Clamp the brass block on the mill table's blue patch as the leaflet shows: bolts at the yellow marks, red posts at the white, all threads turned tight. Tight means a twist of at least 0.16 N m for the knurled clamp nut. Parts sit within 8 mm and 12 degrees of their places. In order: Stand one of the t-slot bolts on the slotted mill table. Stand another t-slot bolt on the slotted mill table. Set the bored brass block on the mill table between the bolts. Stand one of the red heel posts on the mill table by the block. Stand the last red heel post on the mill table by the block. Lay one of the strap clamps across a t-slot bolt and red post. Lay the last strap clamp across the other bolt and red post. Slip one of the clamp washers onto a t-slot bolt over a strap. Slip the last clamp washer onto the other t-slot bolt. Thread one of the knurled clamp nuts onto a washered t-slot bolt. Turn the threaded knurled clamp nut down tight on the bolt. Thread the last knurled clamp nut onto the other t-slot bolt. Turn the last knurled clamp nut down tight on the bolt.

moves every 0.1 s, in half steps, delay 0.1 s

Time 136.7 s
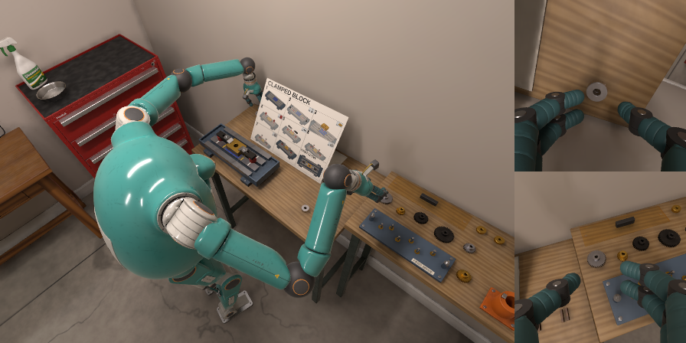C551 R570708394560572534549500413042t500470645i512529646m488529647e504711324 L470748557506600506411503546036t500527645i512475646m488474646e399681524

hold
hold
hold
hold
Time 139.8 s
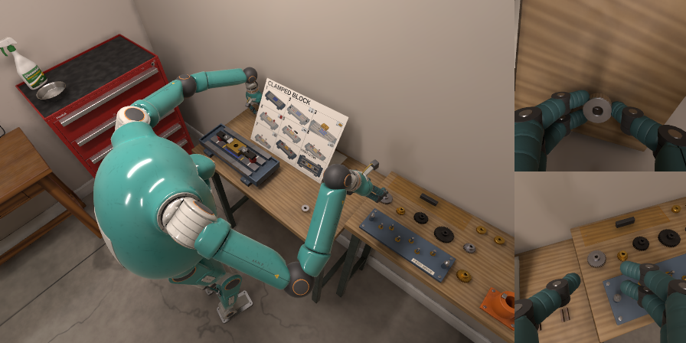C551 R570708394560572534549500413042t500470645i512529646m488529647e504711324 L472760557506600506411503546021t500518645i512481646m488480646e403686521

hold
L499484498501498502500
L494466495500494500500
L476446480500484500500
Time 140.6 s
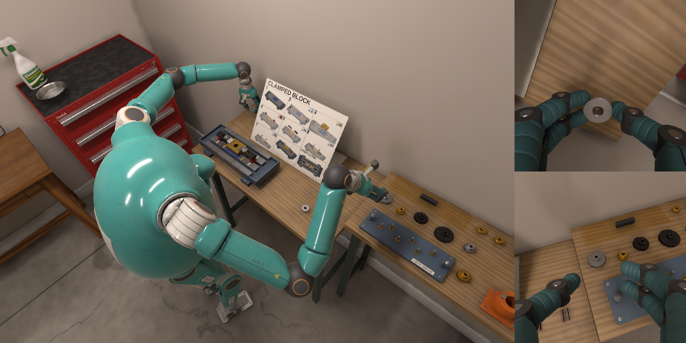C551 R570708394560572534549500413042t500470645i512529646m488529647e504711324 L461746548504600508403502526021t500519645i512481646m488481646e384677528

L442460418498462501500e438462510
L455454412500466500500
L463452406498470501500
L468446407497476500500
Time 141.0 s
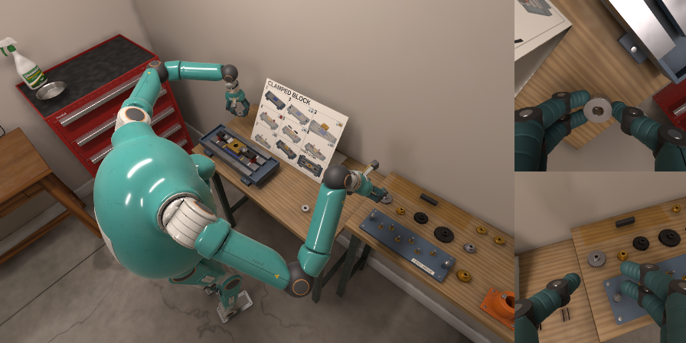C551 R570708394560572534549500413042t500470645i512529646m488529647e505712324 L449737530502600509400502500021t500519645i512481646m488481646e374670529

L470448409498480501500
L470450406500482500500
L470452406500482500500
L471468410498482501500
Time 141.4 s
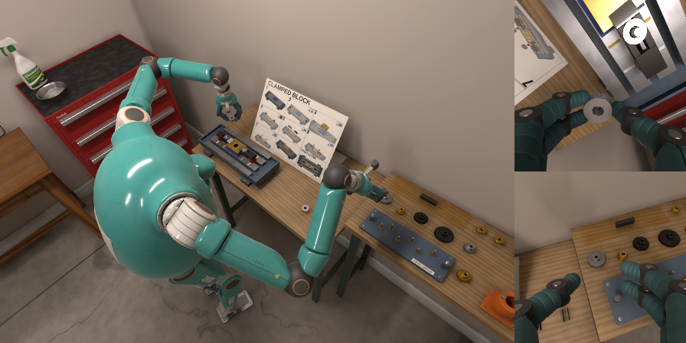C551 R570708394560572534549500413042t500470645i512529646m488529647e505711324 L442726510501600509401503486021t500519645i512481646m488481646e371665529

L475484420498484501500
L483506446498488501500
L493518476500492500500
L497516492
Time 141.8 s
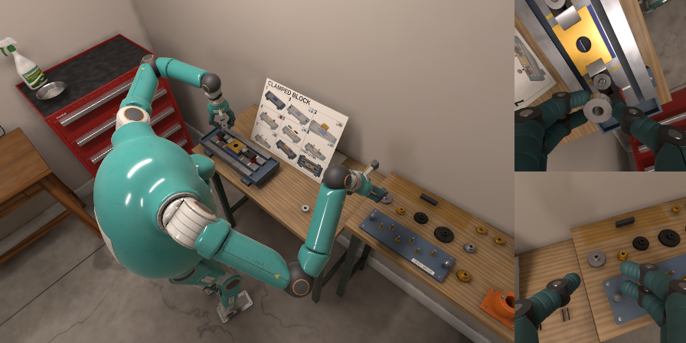C551 R570708394560572534549500413042t500470645i512529646m488529647e504711324 L438724496500600509403502475021t500519645i512481646m488481646e374666529

hold
hold
hold
hold
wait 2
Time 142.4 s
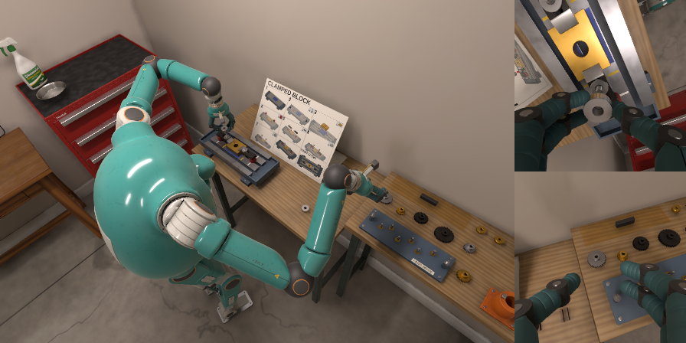C551 R570708394560572534549500413042t500470645i512529646m488529647e505711324 L437725495500600509403502474021t500519645i512481646m488481646e374666529

L501512502496500498500
L501524502
L498526501496500498500
L500522500496500498500
L500518500
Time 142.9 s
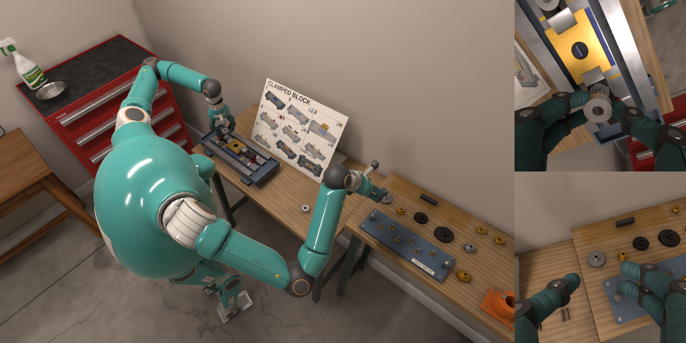C551 R570708394560572534549500413042t500470645i512529646m488529647e505711324 L438730495501600506403503474021t500519645i512481646m488481646e372668529

L500514500
L500512500
L500510500
hold
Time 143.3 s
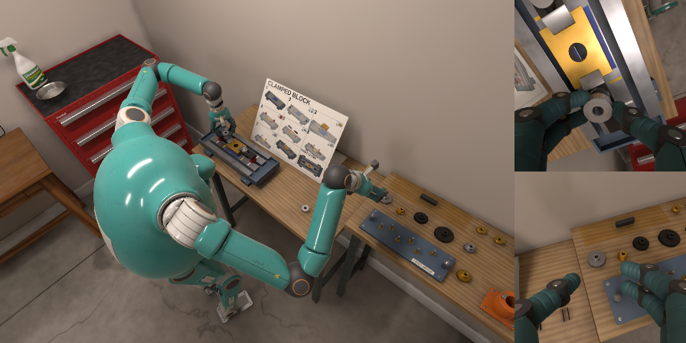C551 R570708394560572534549500413042t500470645i512529646m488529647e505711324 L438733495502600505403503474021t500519645i512481646m488481646e372670529

hold
hold
Lt500492497i500506498m500507498
Lt500501500i500501500m500501500
Lt500502500i500499500m500498500
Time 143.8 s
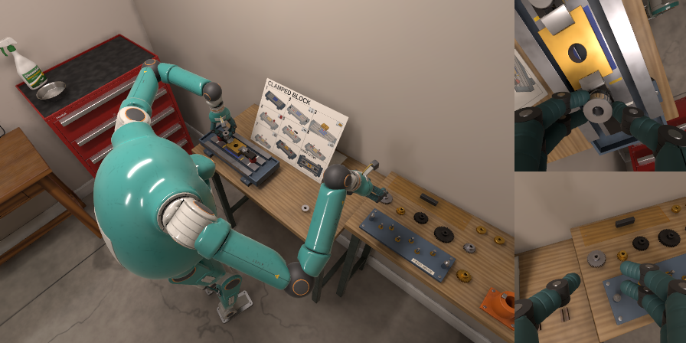C551 R570708394560572534549500413042t500470645i512529646m488529647e504711324 L438733495502600506403503474022t500520645i512481646m488481646e372670529

Lt500502500i500497500m500497500
Lt500503500i500496500m500496500
Lt500505500i500494500m500495500
hold
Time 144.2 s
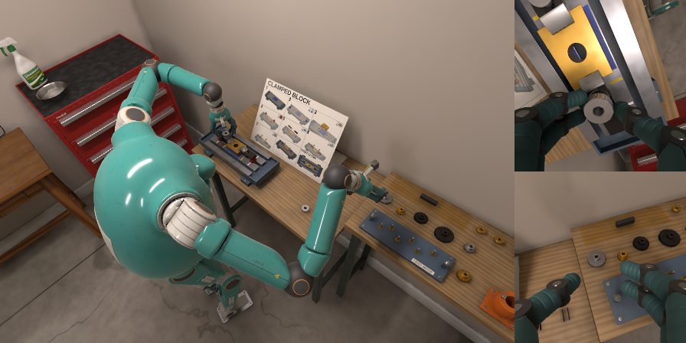C551 R570708394560572534549500413042t500470645i512529646m488529647e505712324 L438733495502600506403503474030t500524645i512477646m488476646e372670529

hold
hold
Lt500501500
L500500500497500500500
L500500500496500501500e499492498
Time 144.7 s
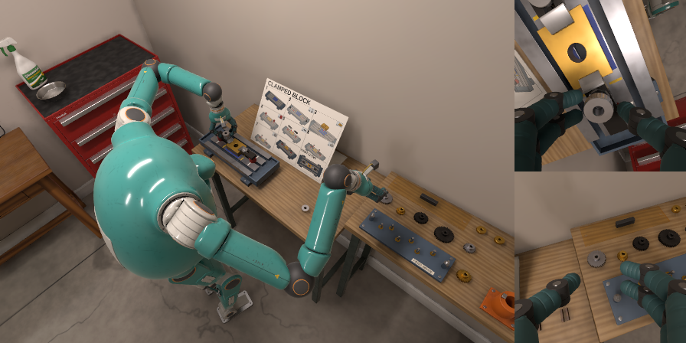C551 R570708394560572534549500413042t500470645i512529646m488529647e505711324 L438733495502600505403503474036t500527645i512474646m488474646e372670529

L500500500494500502500
L503500500491500501500
L501502502493478500500
L500500500497438500500
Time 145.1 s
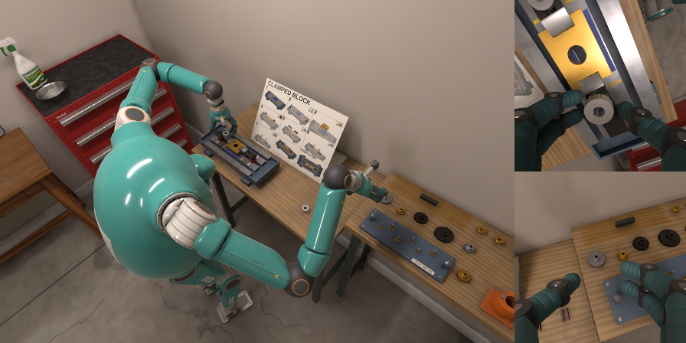C551 R570708394560572534549500413042t500470645i512529646m488529647e504711324 L438733495501600500405501469036t500527645i512474646m488474646e371669529

L500500500500410500500
L502500499500402500500
L502500499500402500500
L502500499500402500500
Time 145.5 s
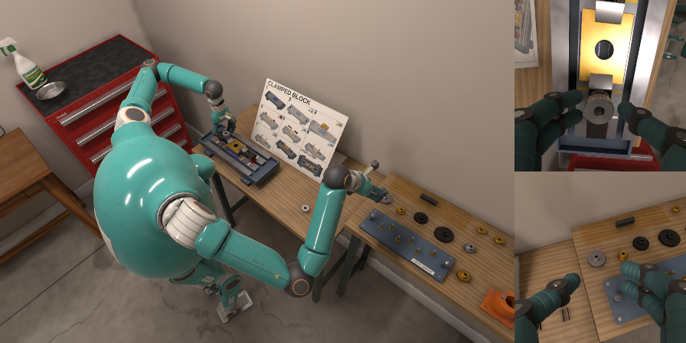C551 R570708394560572534549500413042t500470645i512529646m488529647e504711324 L438733495501600500447500415036t500527645i512474646m488474646e371670529

L502500499500400500500e503496500
L502500499500400500500
L500500500500400500500
L500500500500402500500
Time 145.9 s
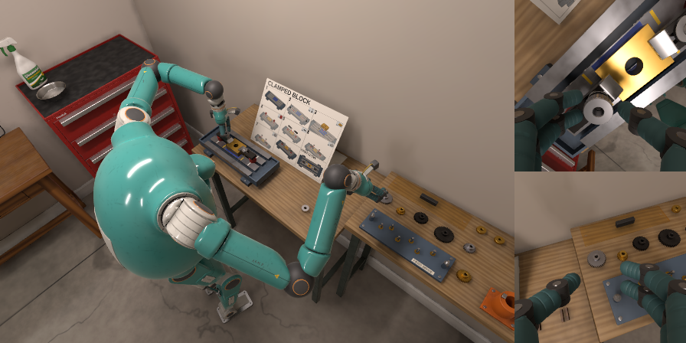C551 R570708394560572534549500413042t500470645i512529646m488529647e504711324 L438733495500600500517500402036t500527645i512474646m488474646e372670529

L501500502500422500500
L501500502500462500500
L500500500500490500500
hold
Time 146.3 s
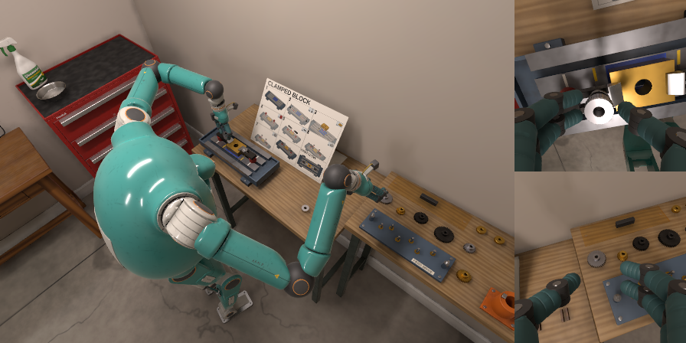C551 R570708394560572534549500413042t500470645i512529646m488529647e504711324 L438733495500600500550500414036t500527645i512474646m488474646e372670529

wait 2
Lt500496500i500504500m500504500
hold
Lt500496500m500504500
Lt500496500i500504500m500504500
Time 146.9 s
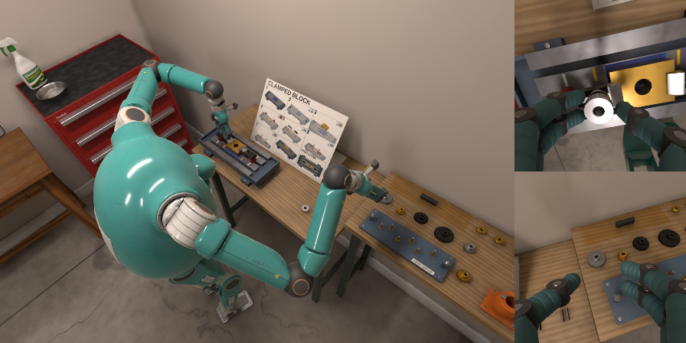C551 R570708394560572534549500413042t500470645i512529646m488529647e504711324 L438733495500600500550500414029t500523645i512477646m488478646e372670529

Lt500496500i500504500m500504500
Lt500496500m500504500
Lt500501500i500504500m500505500
Lt500497499i500502500m500502499
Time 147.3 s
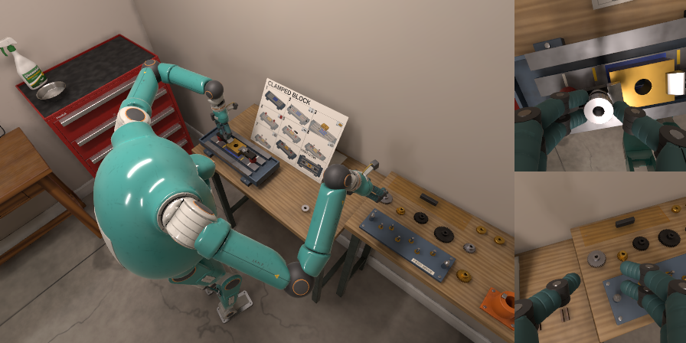C551 R570708394560572534549500413042t500470645i512529646m488529647e504711324 L438733495500600500550500413024t500521646i512480646m488480647e372670529

Lt500490497i500506498m500506498
Lt500483494i500509497m500509497
Lt500484494i500510496m500511496
Lt500484494i500512496m500513496
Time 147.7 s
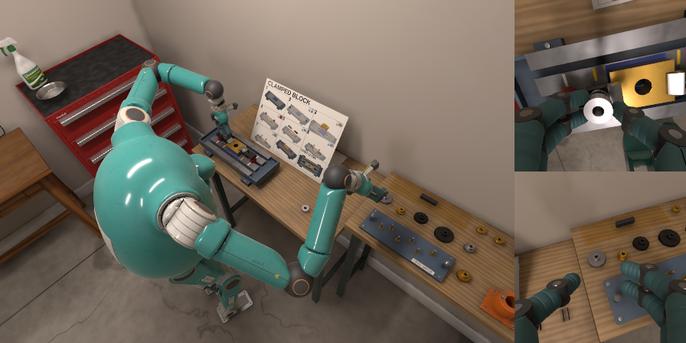C551 R570708394560572534549500413042t500470645i512529646m488529647e504711324 L438733495500600500550500413021t500519645i512481646m488481646e372670529

hold
hold
L500500500500524500500
L500500500500566500500
